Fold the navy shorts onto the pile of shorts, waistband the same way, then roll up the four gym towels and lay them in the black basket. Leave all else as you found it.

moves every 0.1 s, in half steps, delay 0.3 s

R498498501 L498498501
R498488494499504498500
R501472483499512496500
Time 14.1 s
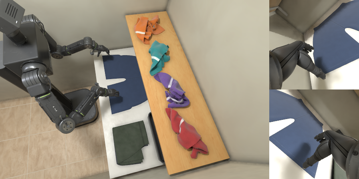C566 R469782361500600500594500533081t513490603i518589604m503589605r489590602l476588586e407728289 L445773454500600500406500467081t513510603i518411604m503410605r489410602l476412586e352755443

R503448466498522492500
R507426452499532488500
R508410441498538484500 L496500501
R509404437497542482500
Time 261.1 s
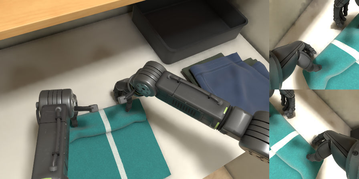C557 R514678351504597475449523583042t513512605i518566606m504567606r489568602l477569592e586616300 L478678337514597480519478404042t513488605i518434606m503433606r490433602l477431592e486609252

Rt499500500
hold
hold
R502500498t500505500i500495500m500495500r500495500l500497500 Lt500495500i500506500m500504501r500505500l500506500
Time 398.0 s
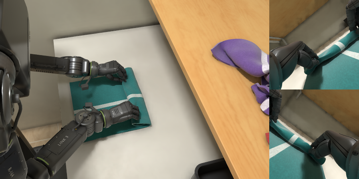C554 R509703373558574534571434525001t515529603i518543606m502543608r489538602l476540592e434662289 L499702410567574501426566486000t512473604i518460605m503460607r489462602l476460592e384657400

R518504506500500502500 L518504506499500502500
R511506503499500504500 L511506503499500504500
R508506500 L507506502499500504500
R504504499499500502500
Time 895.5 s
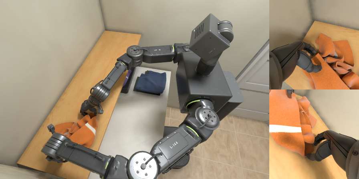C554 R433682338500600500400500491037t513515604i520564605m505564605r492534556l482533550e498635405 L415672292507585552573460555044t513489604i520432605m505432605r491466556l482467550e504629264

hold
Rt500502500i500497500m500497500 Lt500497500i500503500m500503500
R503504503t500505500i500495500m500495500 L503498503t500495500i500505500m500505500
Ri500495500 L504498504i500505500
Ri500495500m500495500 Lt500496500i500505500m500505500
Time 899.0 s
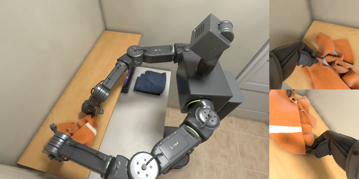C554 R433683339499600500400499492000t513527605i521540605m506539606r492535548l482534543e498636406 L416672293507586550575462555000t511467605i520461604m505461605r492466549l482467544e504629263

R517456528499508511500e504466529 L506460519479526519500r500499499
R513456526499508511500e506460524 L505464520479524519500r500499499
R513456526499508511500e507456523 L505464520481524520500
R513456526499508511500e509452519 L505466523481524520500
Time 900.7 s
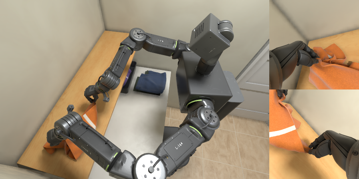C554 R438664350483598501402483504000t513527605i521540605m506539606r491536547l482535543e501617418 L416657300495598520596500528000t511467605i520461604m505461605r492464547l482465542e508623261

R499478520498500507500 L505480517495504510500
R496462531498500513500 L505468526494508517500
R495450539498500515500 L507458531492510521500
R495444545498500518500 L508454539489512524500
R492442548499500520500 L510452540489514524500e503484503
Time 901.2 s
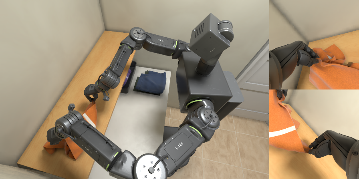C554 R437663351481598500402481504000t513527605i521540605m506539606r491536547l482535543e501617419 L416656301492598519596503527000t511467605i520461605m505461605r492464547l482465542e508622261

R491442546499500520500e517476539 L510452540489514524500e504482504
R491442546499500520500e518476538 L510450537490514525500e504482502
R491442546498502518500 L510450537490512525500
R491442546496502520500 L511450539492512527500
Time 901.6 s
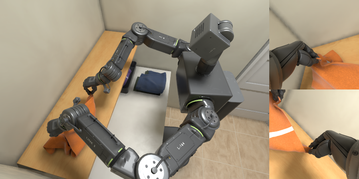C554 R436654358471596499404471504000t513528605i521540605m506540606r491536547l482535543e503614426 L416648307481597514597516520000t512467605i520461605m505461605r492464547l482465542e509620260

R491442546498502521500 L511452539492512527500
R489442548498500521500 L512452540495512527500
R491442546499500523500 L514452539496512528500
R491442546499500523500 L514452539496512528500
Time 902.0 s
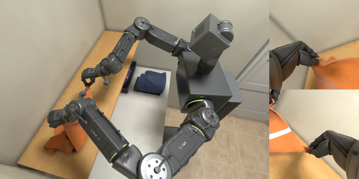C554 R433645365461592499408461505000t513528605i521541605m506540606r491536547l482535543e506610432 L417641312468594511595530512000t512467604i520461605m505461605r492464547l482465542e510618260

R491442546498502524500e520486533 L515452537496512528500
R489442545496502522500 L517452536496510528500
R489442545496502522500 L518452538496510528500
R489444545498500521500 L518452538496510528500
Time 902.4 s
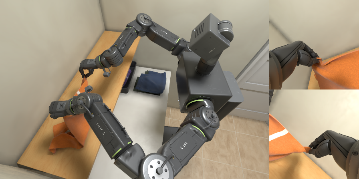C554 R431635372450587498413450505000t513528605i521541605m506540606r491536547l482535543e509608438 L418633318455589511589545505000t512467604i520460605m505461605r492464547l482465542e511617259

R490448542499500520500 L517454536497510527500e500494503
R490454539499500520500 L516460532498510524500e500494503
R493462534499502517500 L514468525498508518500
R496470522 L511476517498506513500
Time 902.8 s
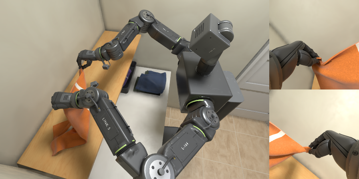C554 R429626379440580497420440507000t513528605i521541605m506540606r491536547l482535543e513606444 L420625324443581512582558499000t512467604i520460605m505461605r492464547l482465542e511616259

R499480514500500508500 L507484510500504508500
R501490507 L505492506
hold
hold
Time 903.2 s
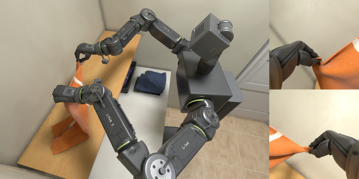C554 R427620383434575497425434507000t513528604i521541605m506540606r491536547l482535543e515606448 L422620328435575514575566495000t512467604i520460605m505461605r492464547l482465542e512615259

hold
hold
hold
hold
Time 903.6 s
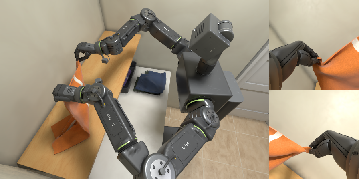C554 R426620384433574497426433507000t513528604i521541605m506540606r491536547l482535543e515606448 L422620328435574514574567495000t512467604i520460605m505461605r492464547l482465542e511615259

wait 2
B498500500
B492501499
R506498500500500500500 L506496500499500501500 B483502497
R511494501 B474503495
R516492499 B466504494
B458505493
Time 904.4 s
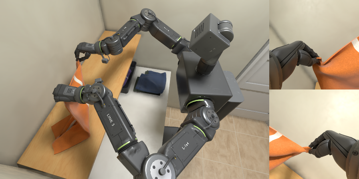C554 R427620384433574497426433507000t513528604i521541605m506540606r491536547l482535543e516606448 L422620328435574514575566495000t512467604i520460605m505461605r492464547l482465542e513615259

B451506491
L503500500 B445507490
B440508489
B435508489
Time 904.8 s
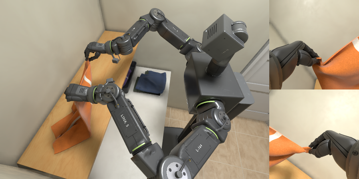C554 R441620384433574498426433508000t513528604i521541605m506540606r491536547l482535543e531606447 L436619328435574515574567493000t512467604i520460605m505461605r492464547l482465542e525615257

B431508488
B428509487
B427509487
B427509487
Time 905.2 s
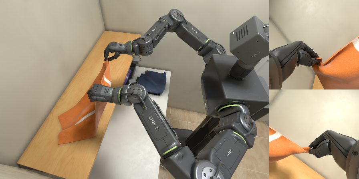C554 R466620383433574500426433510000t513528604i521541605m506540606r491536547l482535543e558606443 L458620328435574517574567491000t512467604i520460605m505461605r492464547l482465542e545615254

B427509487
B428509487
B431509488
B435508489
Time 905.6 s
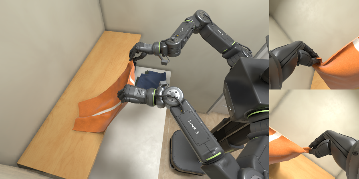C554 R497619381433574503427433513000t513528604i521541605m506540606r491536547l482535543e590606438 L488619326436574519573567488000t512467604i520460605m505461605r492464547l482465542e571615250

B440508490
B446507491
B452506491
B459505492
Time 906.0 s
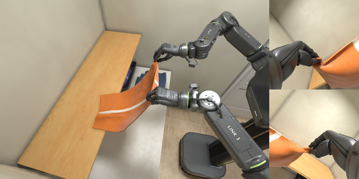C554 R526619378433574505427433516000t513528604i521541605m506540606r491536547l482535543e621606432 L515619324436574522573567486000t512467604i520460605m505461605r492464547l482465542e595615244

B467504494
B475503496
B483502497
B492501499
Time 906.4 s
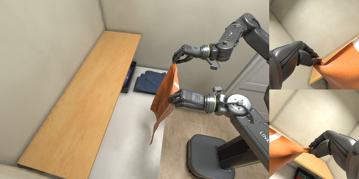C554 R547619375433574507428433518000t513528604i521541605m506540606r491536547l482535543e643606426 L534620321437574523573567484000t512467604i520460605m505461605r492464547l482465542e612615240

hold
hold
hold
hold
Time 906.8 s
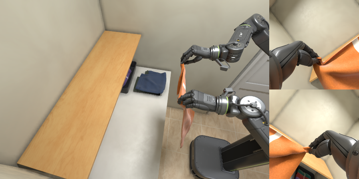C554 R555619374433574507428433518000t513528604i521541605m506540606r491536547l482535543e651606424 L542619320437574524572567483000t512467604i520460605m505461605r492464547l482465542e619615238

hold
hold
hold
hold
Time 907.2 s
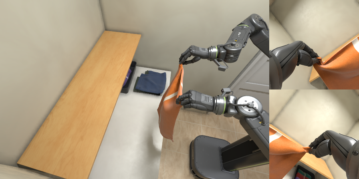C554 R553620375433574507428433518000t513528604i521541605m506540606r491536547l482535543e651606424 L540620320437574524573567483000t512467604i520460605m505461605r492464547l482465542e619615238

hold
hold
hold
hold
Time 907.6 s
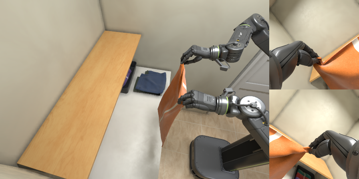C554 R555619374433574507428433518000t513528604i521541605m506540606r491536547l482535543e651606424 L541620320437574524572567483000t512467604i520460605m505461605r492464547l482465542e619615238

R506498500
hold
hold
L501500501
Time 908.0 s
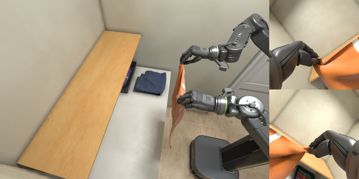C554 R554620374433574507428433518000t513528604i521541605m506540606r491536547l482535543e652606424 L541620320437574524573567483000t512467604i520460605m505461605r492464547l482465542e619615238

hold
R504500502 L504500502
R506508500e499512499 L506508500e497512503
R504524502e497528497 L506524500e497528503
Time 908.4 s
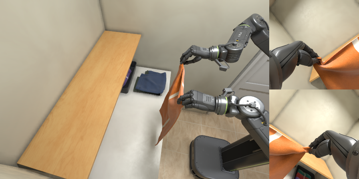C554 R554620374433574507428433518000t513528604i521541605m506540606r491536547l482535543e651606424 L541620320437574524573567483000t512467604i520460605m505461605r492464547l482465542e619615238

R503544500e496546498 L503544500e497546503
R503560500e494558500 L503560500e497556503
R503564500e496562501 L501564501e497560503
R504560502e497560500 L503560500e499558501
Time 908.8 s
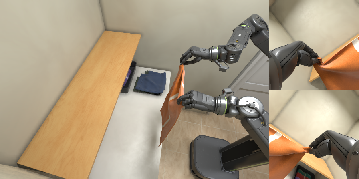C554 R554621374433574507428433518000t513528604i521541605m506540606r491536547l482535543e651608424 L541621320437574524572567483000t512467604i520460605m505461605r492464547l482465542e619617238

R504556502e499558499 L503556500e497558503
R504554502e499558499 L506552500e497556503
R504554502e497558497 L506552500e497556503
R503552500e497558497 L504552502e498556504
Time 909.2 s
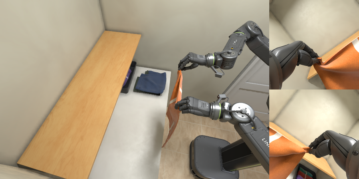C554 R554631374433574507428433518000t513528604i521541605m506540606r491536547l482535543e651617425 L541631320437574524573567483000t512467604i520460605m505461605r492464547l482465542e619626238

R503548500e499556496 L503548500e498554504
R503534500e499546496 L503534500e500544506
L503518500
hold
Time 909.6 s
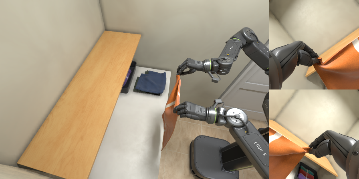C554 R554640374433574507428433518000t513528604i521541605m506540606r491536547l482535543e651626425 L541640320437574524573567483000t512467604i520460605m505461605r492464547l482465542e619635238

hold
hold
hold
hold
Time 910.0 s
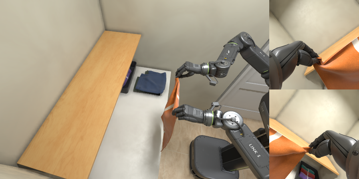C554 R554644374433574507428433518000t513528604i521541605m506540606r491536547l482535543e651631424 L541645320437574524573567483000t512467604i520460605m505461605r492464547l482465542e619640238

hold
hold
hold
hold
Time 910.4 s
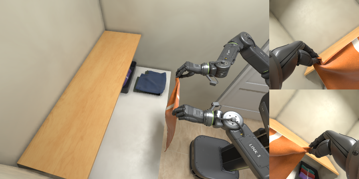C554 R554644374433574507428433518000t513528604i521541605m506540606r491536547l482535543e651631424 L541645320437574524573567483000t512467604i520460605m505461605r492464547l482465542e619640238

hold
hold
R517510498 L516508496
R531522493 L531520493
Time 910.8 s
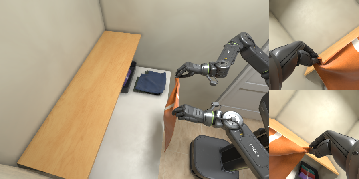C554 R554645374433574507428433518000t513528604i521541605m506540606r491536547l482535543e651631424 L541645320437574524573567483000t512467604i520460605m505461605r492464547l482465542e619640238

R551538488499500499500 L550536487499500499500
R564548485 L563548483500502497500
R570558485499500496500e508512517 L570560482499502496500
R569568483e505514514 L569566483499502496500
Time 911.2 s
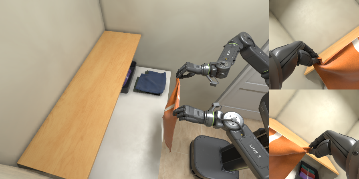C554 R556646374433574507428433518000t513529604i521541605m506540606r491536547l482535543e652632425 L542646320437574524572567483000t512467604i520460605m505461605r492464547l482465542e619641237

R560576486e500512506 L559576484499502496500
R547584487500500494500e497506500 L547584487497502494500
R530590491499500493500e490512495 L529590490497502494500
R516594496499500490500e485522495 L516594494498502491500
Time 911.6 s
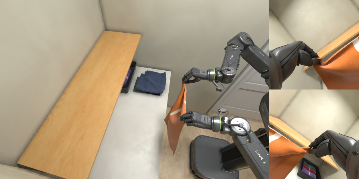C554 R566654371434575507427434519000t513528604i521541605m506540606r491536547l482535543e653634428 L552655317438575524573566483000t512467604i520460605m505461605r492464547l482465542e623645231

R507596499499500490500e479534495 L507596496496502490500
R503596500499500490500e478542496 L504598499496500490500
R503598500498500491500e476546495 L503598500496500490500
R503598500498500491500e478548496 L501596499498500491500i492520488
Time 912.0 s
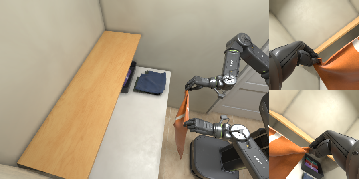C554 R571669369436577507425436519000t513528604i521541605m506540606r491536547l482535543e652636428 L558669315441577524575564482000t512467604i520460605m505461605r492464547l482465542e624651227

R503598500498500491500e478548493 L501596499498502491500
R503598500499498490500 L501596499498502491500
R503596500499498490500 L503596500498502491500e490532509
R501596501499500490500 L503596500498500491500e487532512
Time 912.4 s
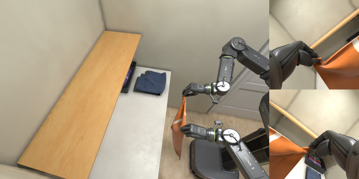C554 R571685369440580506422440519000t513528604i521541605m506540606r491536547l482535543e649643428 L558685314445580522578559480000t512467604i520460605m505461605r492464547l482465542e623656227

R501596501498500491500 L501596499498500491500
R501596501498500491500 L503596500496500490500
R501598501496498490500 L501598499496502490500
R501596501498498489500 L501596499496502490500e488536519
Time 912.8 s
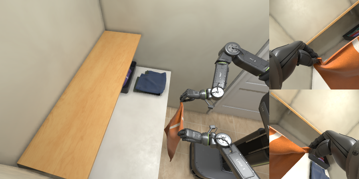C554 R571701369445583505419445519000t513528604i521541605m506540606r491536547l482535543e646651427 L558701314449583522581555479000t512467604i520460605m505461605r492464547l482465542e622662228

R499596501496498487500t506543473 L499596499496502487500e488532519
R499596501498500486500 L499596499495502486500e485528525
R496596501496500484500 L494596500494500484500e483528526
R493596501496498484500 L494596500494500484500e483530529
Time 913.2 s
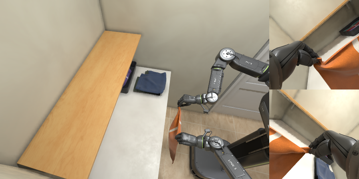C554 R571717369449586504416450520000t513528604i521541605m506540606r491536547l482535543e644660426 L558717314454586521584550478000t512467604i520460605m505461605r492464547l482465542e620668230

R491596502496498484500 L493594501495500483500e483532532
R491596502498498483500 L492594500496502484500e484534533
R494596503498498483500 L493594498496502484500e484534536
R494594503498498483500 L494594500495502486500
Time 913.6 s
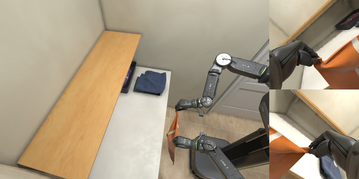C554 R570732369457590502412457520000t513528605i521541605m506540606r491536547l482535543e642668423 L557733314461590518587542476000t512466604i520460605m505461605r492464547l482465542e618673234

R496594501496498484500 L497596497494502484500
R499594501496500484500 L499594499494502484500
R500588500496500484500e496548469 L500588497494500484500
R501578501498500486500e494536470 L500578497495500486500
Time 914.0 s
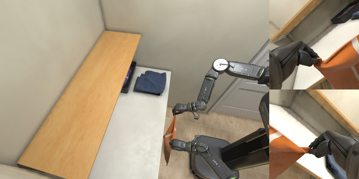C554 R569749369466594500408466520000t513528605i521541605m506539606r491536547l482535543e640675419 L555748314470594517591534475000t512466604i520460605m505461605r492464547l482465542e616678239

R503562500498498489500 L502562496496500487500
R503546500498498491500 L501546499
R503526500 L501526499
L503512500499500499500
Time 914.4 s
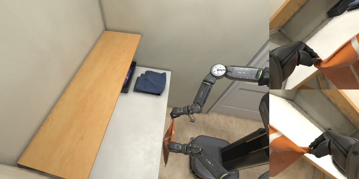C554 R568763369474597498405475520000t513528605i521541605m506539606r491536547l482535543e640683415 L555763313478597514593525473000t512467604i520460605m505462605r492464547l482465542e614684245

L503502500
hold
R501498501
hold
